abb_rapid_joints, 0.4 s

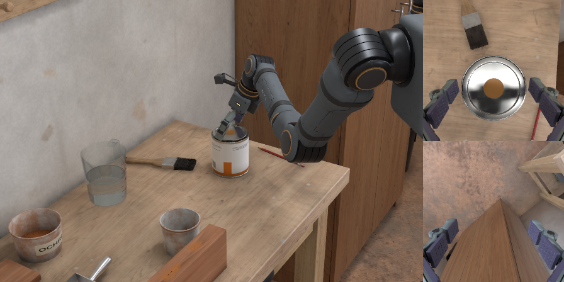R joints 55 0 60 0 -114 0, 641 -216 260, 0 0 -100, 0 100 0, 106. L joints 24 11 81 -8 -88 -134, 602 366 128, 27 32 -91, 77 -64 0, 106. Torso joints 890. Camera -1115 767 1062, 86 -18 -48, -21 -98 -2
T_ROB_R: MoveAbsJ [54.8,0.0,59.5,0.0,-114.3,0.0], vmax, fine, tool0;
T_ROB_R: g_MoveTo 106.0;
T_ROB_L: MoveAbsJ [24.3,11.4,81.1,-7.7,-88.0,-133.9], vmax, fine, tool0;
T_ROB_L: g_MoveTo 106.0;
Set_torso [889.9];

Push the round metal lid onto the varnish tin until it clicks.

T_ROB_R: MoveAbsJ [54.8,0.0,59.5,0.0,-114.2,0.0], vmax, fine, tool0;
T_ROB_L: MoveAbsJ [24.6,11.5,84.6,-7.6,-91.8,-134.5], vmax, fine, tool0;
T_ROB_L: g_MoveTo 66.0;
